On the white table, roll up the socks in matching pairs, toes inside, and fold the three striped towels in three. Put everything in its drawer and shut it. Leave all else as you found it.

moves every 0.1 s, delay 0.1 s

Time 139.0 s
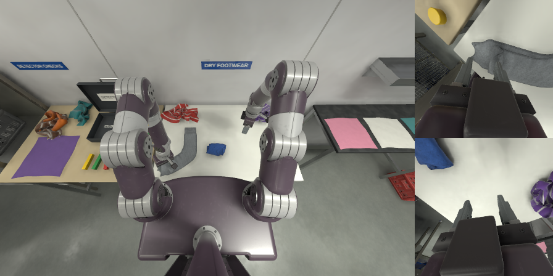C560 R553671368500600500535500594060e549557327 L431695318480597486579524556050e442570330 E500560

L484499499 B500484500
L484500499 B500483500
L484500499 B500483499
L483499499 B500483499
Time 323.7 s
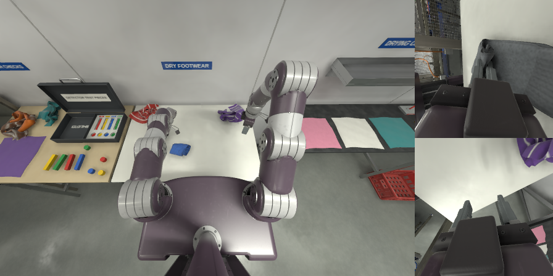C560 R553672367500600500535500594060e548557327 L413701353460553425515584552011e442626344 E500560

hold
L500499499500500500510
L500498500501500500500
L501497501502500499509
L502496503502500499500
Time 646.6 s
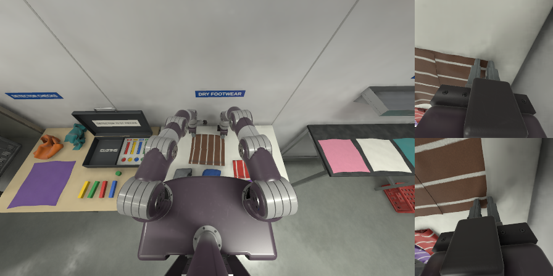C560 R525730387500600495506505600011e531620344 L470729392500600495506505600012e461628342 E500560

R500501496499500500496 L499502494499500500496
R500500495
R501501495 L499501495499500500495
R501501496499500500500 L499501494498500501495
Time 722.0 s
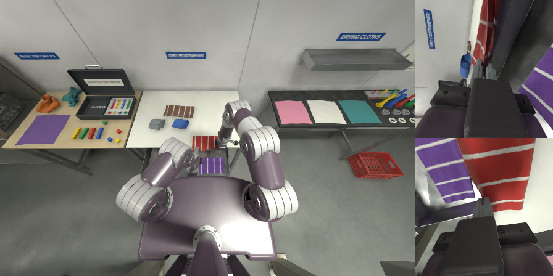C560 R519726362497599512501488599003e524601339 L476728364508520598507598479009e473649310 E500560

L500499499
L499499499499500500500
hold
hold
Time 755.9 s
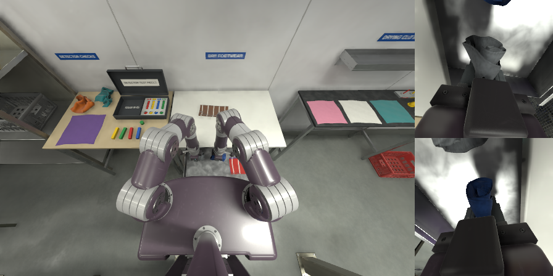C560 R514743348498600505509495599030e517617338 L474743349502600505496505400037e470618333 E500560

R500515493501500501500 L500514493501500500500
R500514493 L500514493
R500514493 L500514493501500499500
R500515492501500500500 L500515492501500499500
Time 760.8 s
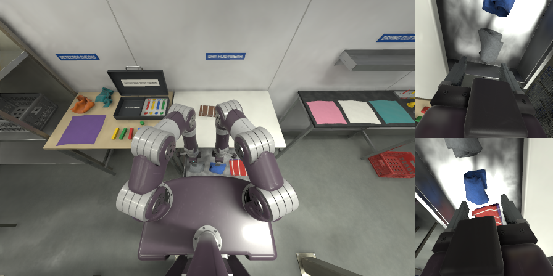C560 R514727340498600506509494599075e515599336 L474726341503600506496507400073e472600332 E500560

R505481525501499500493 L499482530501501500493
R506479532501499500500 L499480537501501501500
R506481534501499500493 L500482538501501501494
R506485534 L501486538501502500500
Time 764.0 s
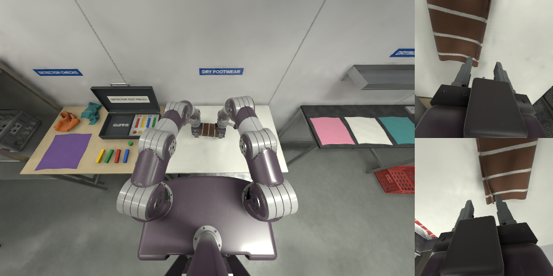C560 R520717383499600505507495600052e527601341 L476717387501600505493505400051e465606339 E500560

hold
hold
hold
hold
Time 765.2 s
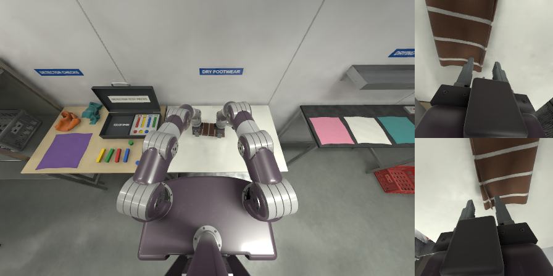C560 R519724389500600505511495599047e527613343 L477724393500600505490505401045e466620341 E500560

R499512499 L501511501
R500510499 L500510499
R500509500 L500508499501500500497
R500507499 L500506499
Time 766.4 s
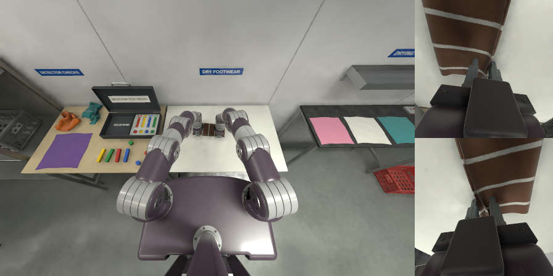C560 R519731392501600509512491599018e527620343 L478730397501600509489509401017e466628341 E500560

R501500503501500500491 L500501502501500500491
R501500502 L500501502501500500500
R501500502501500500495 L500501501
R501500502501500500495 L500501502
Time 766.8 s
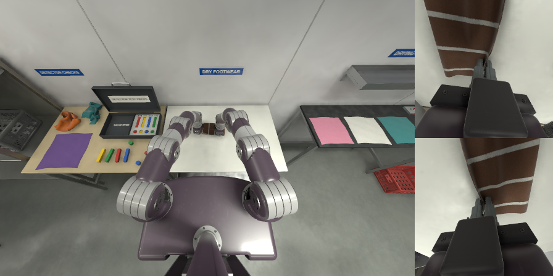C560 R519731393501599510512490599008e527620343 L478730398501599510489511401008e466628341 E500560

R501502501501500500500 L500501502501500500500
R501502501
hold
hold
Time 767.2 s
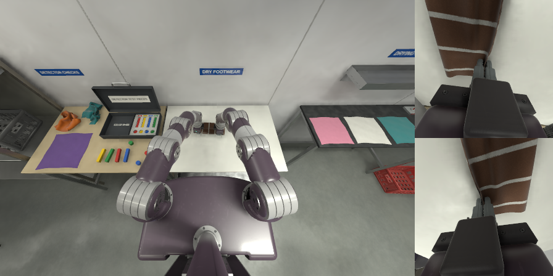C560 R519730394501599512512488599006e527621343 L478730399501599512489512401008e466629341 E500560

hold
hold
hold
R500494499 L500494499499500499500
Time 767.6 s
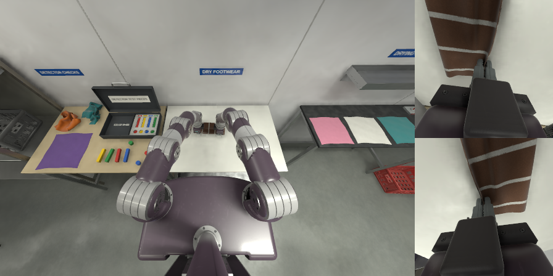C560 R519730394501599512512488599006e527621343 L478730399501599512489512401008e466629341 E500560

R500487499499499501500 L500487498
R500484498499499502500 L500483499499499499495
R500483498499499502500 L500482497
R500483497 L500483496
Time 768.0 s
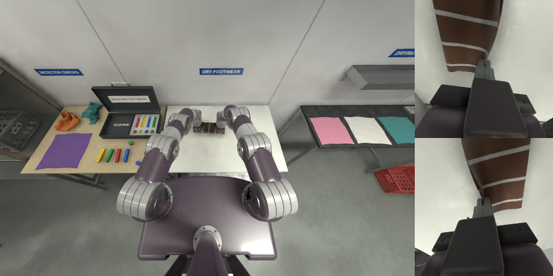C560 R519725394499599511511490599003e528614343 L478725398502599510490510401003e465621341 E500560

R500485496 L500484496
R500486495 L500486495
R500487495 L500487494
R500488493 L499488493
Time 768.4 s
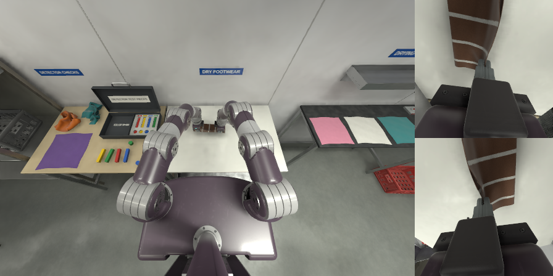C560 R519719393498599510511490599003e528607343 L478719397502599510490511401003e466614342 E500560

R500490492 L500489493
R499493495 L500493494
hold
R500499499
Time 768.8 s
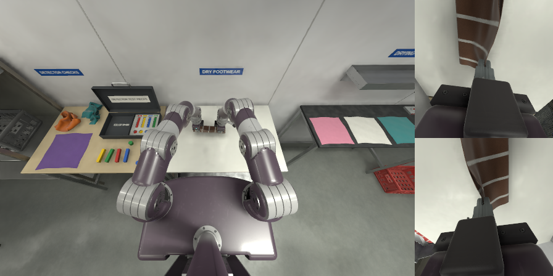C560 R519716391498599510510490599003e527604343 L478716395502599510490510401003e466610342 E500560

hold
hold
R500499498
R500494497 L499494498
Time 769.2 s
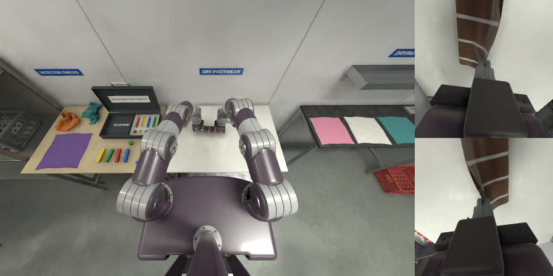C560 R519716391498599510511490599003e527604343 L478716395502599510490510401003e466610341 E500560

R500485497 L499485497
R499479495500499500500 L499479494500499500500
R499479492500498500500 L499479491
R500482491 L500481489499499500500
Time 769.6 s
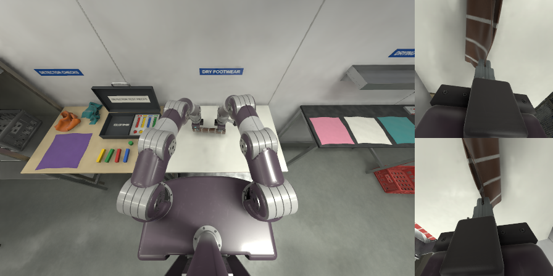C560 R519710389498599510509490599003e527596342 L478709393502599511491511401003e466601341 E500560

R500485490500499500500 L500484487499498500500
R500488488500499500500 L500488486
R500490487500498500500 L499490485500498499500
R500491484 L499491482500498499500
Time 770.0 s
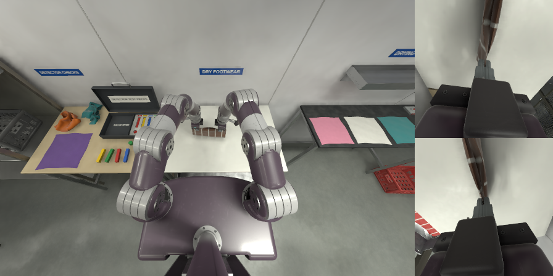C560 R519704385498599511507489599003e527589340 L477704388503599510493511401003e466593339 E500560

R499492481500498500500 L499492478499498500500
R499493478499498500500 L500493475499498500500
R500494476499498500500 L500493473
R500495473500498500500 L499494470500498499500
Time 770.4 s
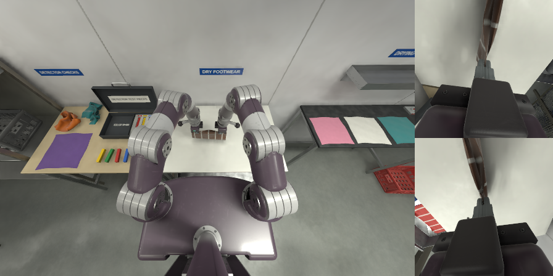C560 R518702376497599510505490599003e527583338 L477701378503599510496510401003e466586335 E500560

R499495471500498500500 L499495468
R499496468500498499500 L499496465499498500500
R500497466500498499500 L499498463499498500500
R500498473499498500500 L500499470499498500500
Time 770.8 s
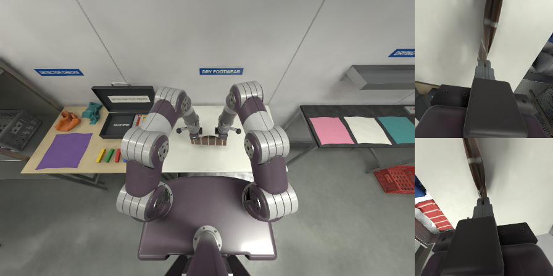C560 R518700364498599511502489599003e525577334 L477700364503599510499510401003e467580331 E500560

R500499486 L500499485
hold
R500500500500500500500
hold
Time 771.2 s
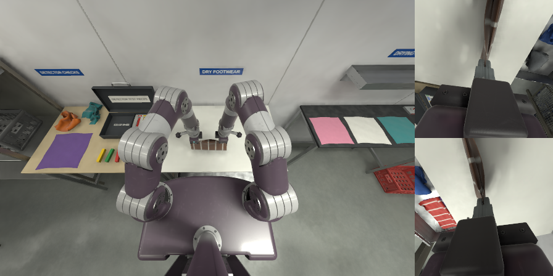C560 R518700361497599510501490599003e525577333 L477700361503600509500509400003e468579330 E500560

hold
hold
B499499500
L500499499 B496495500
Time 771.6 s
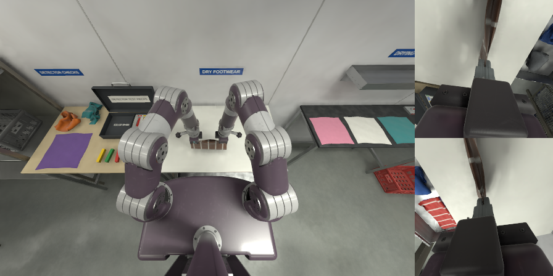C560 R518700360497599510501490599003e525577333 L477700361503600509500509400003e468579330 E500560

B490487500
B482477500
B475469500
B469461500
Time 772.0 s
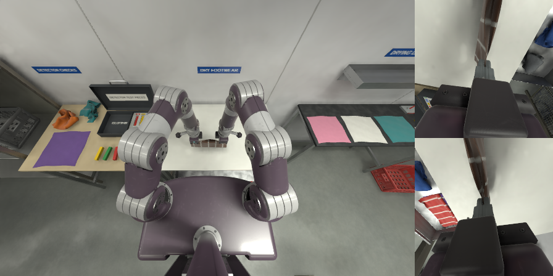C560 R519700359498599510501490600003e527576332 L478700360503600509500509400003e470578328 E500560

B465455500
B461451500
B459448500
B458446500
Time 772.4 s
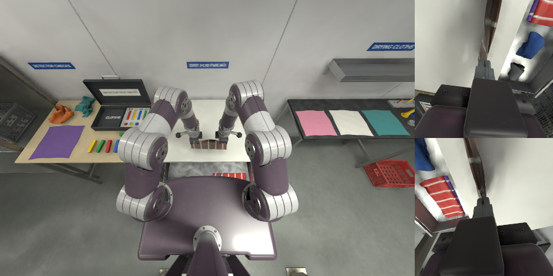C560 R518700360497599510501490599003e525576333 L477700361503600509500509400003e468578330 E500560

R500499499 B458447500
B459449499
B463453499
B467458500
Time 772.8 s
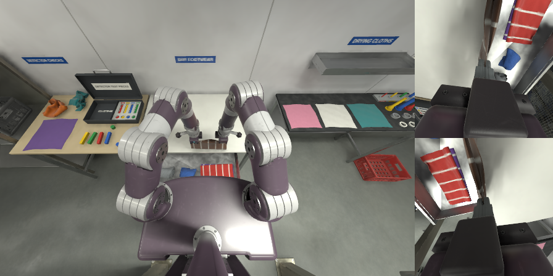C560 R518700361497599510501490599003e524577334 L476700361503600510500510400003e467579331 E500560

B472465500
B478473500
B486482500
B493491500
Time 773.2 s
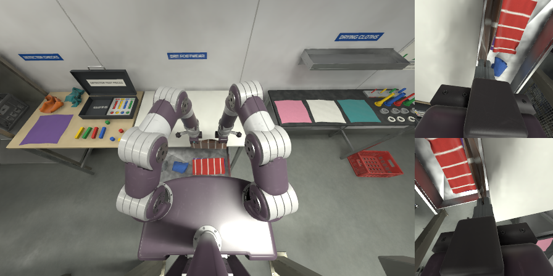C560 R517700361497599510501490599003e523577335 L476700362503599510500510400003e466579331 E500560

hold
hold
hold
hold
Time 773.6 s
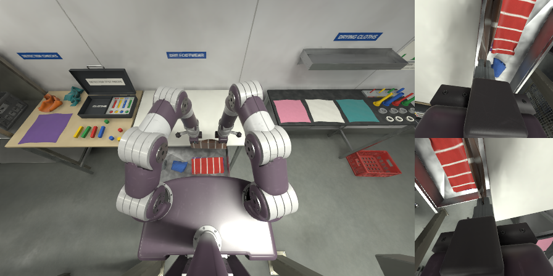C560 R518700360497599510501490600003e525577333 L477700361503600509500509400003e468579330 E500560

hold
hold
hold
hold
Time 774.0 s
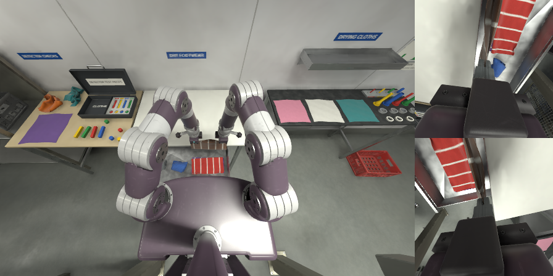C560 R518700361497599510501490599003e524577334 L477700361503600509500509400003e467579330 E500560

hold
hold
hold
hold
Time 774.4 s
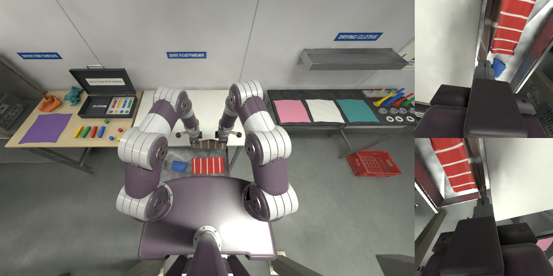C560 R518700360497599510501490599003e525577333 L477700361503600509500509400003e468579330 E500560

hold
hold
R499506499 L499506499
R499513498 L499513498
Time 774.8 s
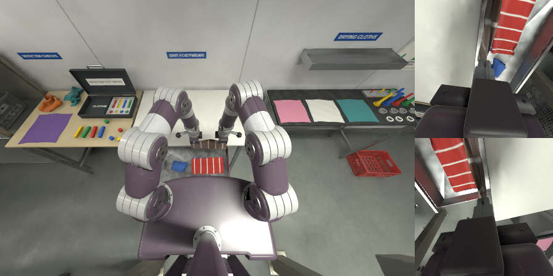C560 R518701361497599510501490599003e524577334 L477701361503600509500509400003e468579330 E500560

R499516498 L499516497501500500500
R499516498501500500500 L499516497
R499516497 L499516497
R499515497 L498516497
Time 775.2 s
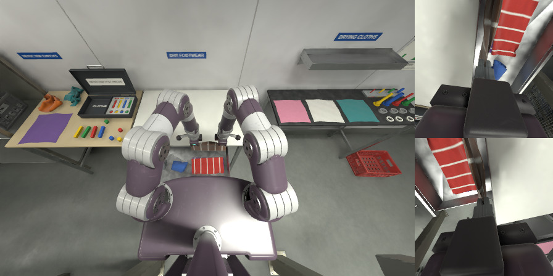C560 R517708360497599510501490599003e523584336 L476708360503599510500510400003e468585332 E500560

R499515497501499500500 L498516497501500499500
R500516497 L499515497
R500516497501500500500 L499515496
R500515496 L500515496501499500500
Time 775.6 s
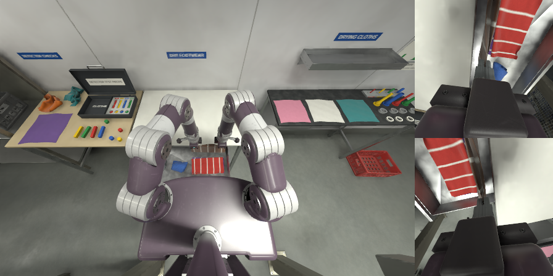C560 R517716359497599511500489599003e523590337 L476715359504599511500511401003e468592334 E500560

R499515497501500500500 L500515496
R499515496 L500516497501500500500
R500516496501500500500 L500516497501500500500
R500516497502500501500 L500516496502500500500e502515507
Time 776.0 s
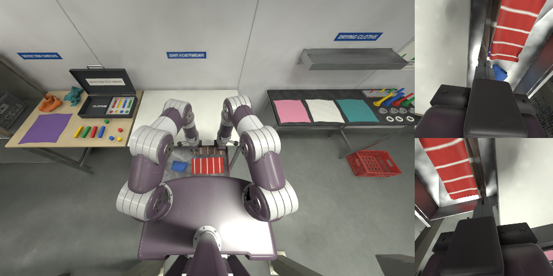C560 R517722358497599512500488599003e522597338 L476722358504599511500511401003e469598335 E500560

R500516496 L500516496502500499500
R500516496502500500500 L500516496502500499500
R500515495502500500500 L500515495502500499500
R500514494503500501500e499514504 L499514493502500500500
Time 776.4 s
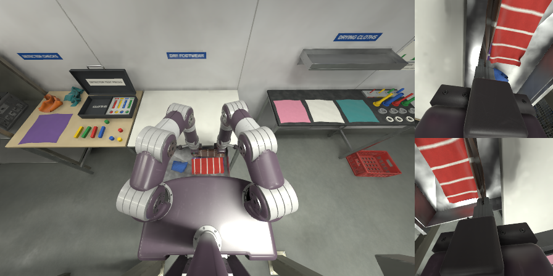C560 R517730357496599514500486599003e521604338 L476730357505599514500514401003e470605336 E500560

R500512491503500501500 L500512491503499499500
R500511488504500501500 L500511488504499498500
R500509486505501502500 L500509485505499498500
R500509484505501502500 L499509483505499498500
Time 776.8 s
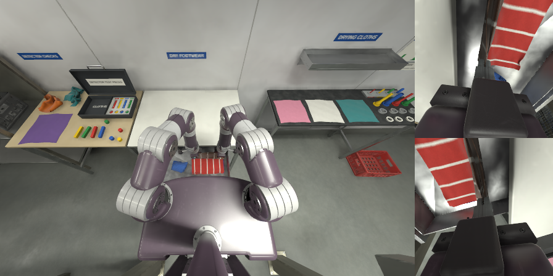C560 R517735352495598519501481598003e520609339 L476735353506598519502519402003e470610335 E500560

R500508484504502502500 L499508484504499498500
R500508484503502502500 L500507486503498498500
R500507486503501501500 L500507486503498499500
R500507486503501501500 L500507486503498499500
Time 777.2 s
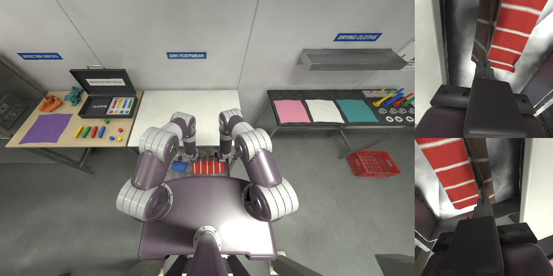C560 R517739346493597524504476597003e519614337 L475739347508597524504524403003e471614333 E500560

R500507487503501501500 L499507486503499499500
R500507486503502501500 L499507486503499498500
R500507487503502501500 L499508486503498499500
R500508486502502501500 L500508487503498499500
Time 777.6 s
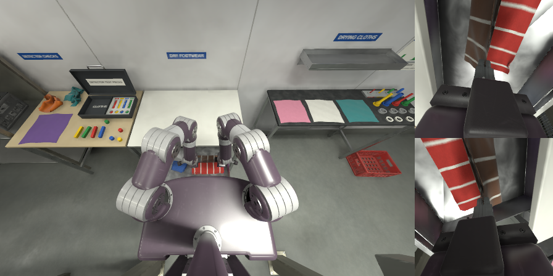C560 R517742341492596528507472596003e517619336 L475742341509595528507528404003e473619331 E500560

R500509487502501501500 L500508487
R500510487503501501500 L500509487502499499500
R500510487503501500500 L500510488503498499500
R500510488502502500500 L499511487
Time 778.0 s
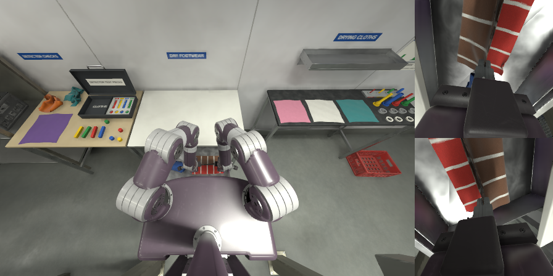C560 R517747336492594532508469595003e515625333 L475747336510594532509531405003e474624328 E500560

R500511489502502501500 L499511488502498500500
R500512490502501501500 L499512490502498500500
R500514490502501500500 L500513491503499500500
R500514491502501500500 L500513491
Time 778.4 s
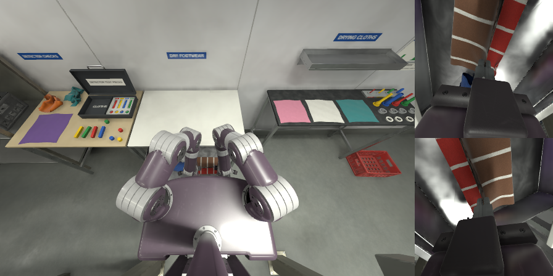C560 R516752332492594534511466594003e513632330 L475752332509593535511533406003e477631325 E500560

R500508494502501500500 L500508494502499499500
L500503497
L500500499500500500500
hold
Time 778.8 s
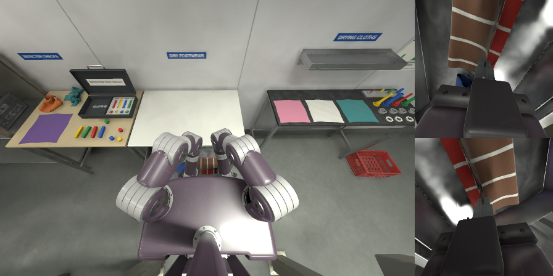C560 R517755331492593536512465593003e512635328 L475755331509593536512535407003e477634324 E500560

hold
R500500500499500500509 L500499501499500500515
R500499501498500500521 L499499503498500501533
R500499501498500499500 L500499503498500501500
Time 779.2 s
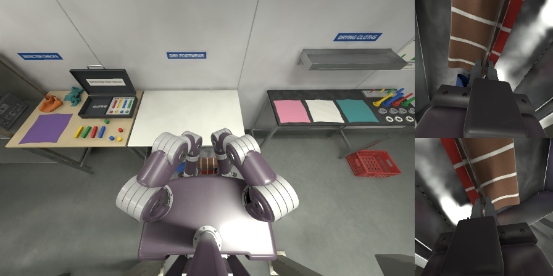C560 R516755331492593535512466593024e512634329 L475754332509594534512533406036e476633325 E500560

R500499500498500499500 L499499502498500501500
R500499498496500499500 L492499501496500501500
R500499496494500499500 L485499499494500501493
R499499492494500499500 L487499492494500501500
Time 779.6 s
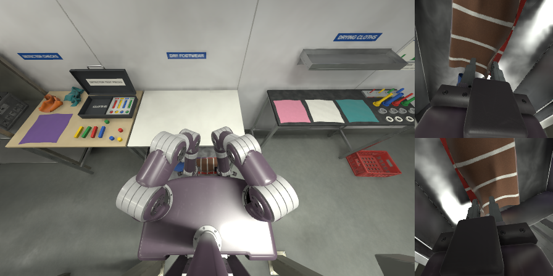C560 R516755331494595529511472595024e512633330 L472754333508595529511528405036e472632327 E500560

R499499488495500500497 L493499485495500501486
R500498485495500500500 L498498481496500500500
R501497485495500500506 L499496482496500500506
R500491490497498500500 L499490488496501500500
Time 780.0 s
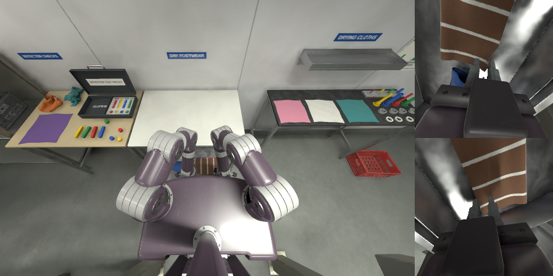C560 R516754325494597522511479597021e511631330 L470754326507597522511522403028e472631327 E500560

R500483496498498501513 L499483495498502500506
R500475498498498501500 L499476498498502499500
R500471499498497501500 L499471499498503499500
R500470501499497500500 L498469502499503500500
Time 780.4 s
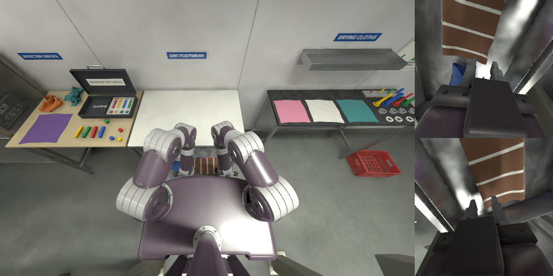C560 R516745324492598519508482598034e512622332 L469744324509598519508518402034e471621330 E500560

R500470504499497499500 L498471504499503501500
R500471508499497498500 L498471508499503502500
R500470512499497498500 L498470512499503502500
R500470515499497499500 L497470516499503502500
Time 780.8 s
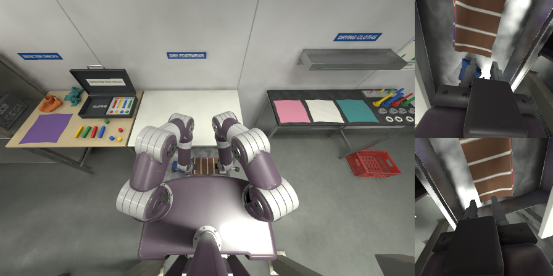C560 R516732328493598518503483598034e513609334 L468732328507598517504517402034e469608332 E500560

R500471516499497499500 L497471517499503501500
R501481511 L498481512
hold
hold
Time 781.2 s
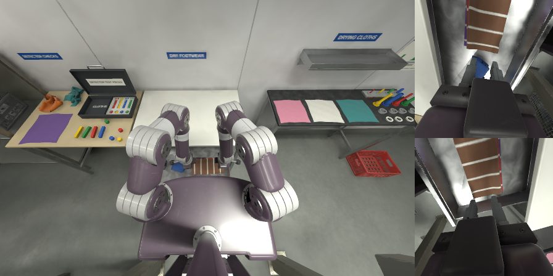C560 R517724332493598516500484599034e516599335 L467724333507598516501516401034e466599332 E500560

hold
L500499499
B499500500
B491500500
B476500500
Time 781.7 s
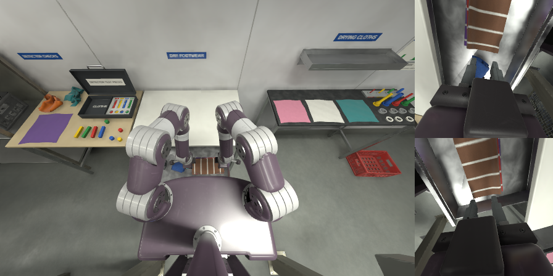C560 R517725331493598516500484599034e516599333 L467724332507598516501516401034e466599331 E500560

B460501500
B450501501
B446501501
B450500500
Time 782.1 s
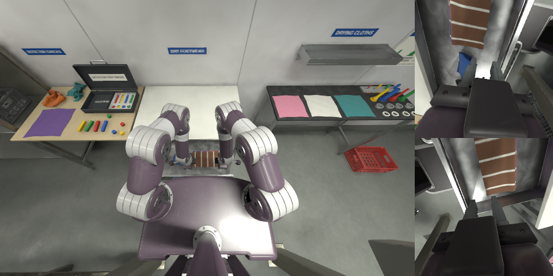C560 R517724331494598517500483599034e515599335 L467724332507598516501516401034e467599333 E500560

B461500500
B477500500
hold
hold
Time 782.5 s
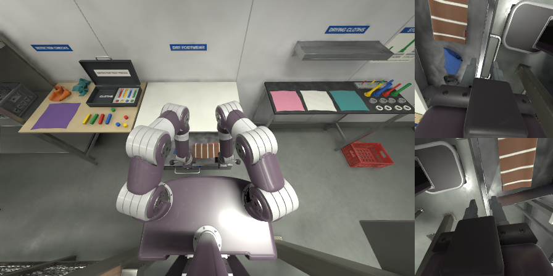C559 R517724334493598517501483599034e516600337 L467724334507598517501517401034e466599335 E500560

hold
hold
hold
hold
